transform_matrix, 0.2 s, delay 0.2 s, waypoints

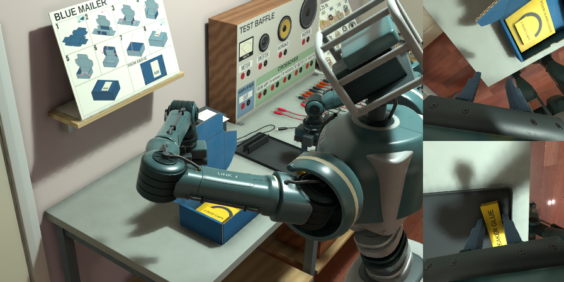R 388 -421 821, -1 1 -100, -100 -8 1, 34. L 435 177 1022, 0 1 -100, -72 -70 -1, 50. Base. Camera -376 1104 1858, 53 -68 -50, -79 -61 -1
right matrix: 0.082 -0.997 -0.014 0.388 -0.997 -0.083 0.010 -0.421 -0.011 0.013 -1.000 0.821; gripper: 0.034
left matrix: 0.698 -0.716 -0.004 0.435 -0.716 -0.698 0.012 0.177 -0.011 -0.006 -1.000 1.022; gripper: 0.050
base: 0.000 0.000 0.000

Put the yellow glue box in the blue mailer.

right matrix: 0.091 -0.996 -0.013 0.388 -0.996 -0.091 0.010 -0.421 -0.011 0.012 -1.000 0.821; gripper: 0.027
left matrix: 0.698 -0.716 -0.004 0.435 -0.716 -0.698 0.011 0.177 -0.011 -0.005 -1.000 1.022
base: 0.000 0.000 0.001
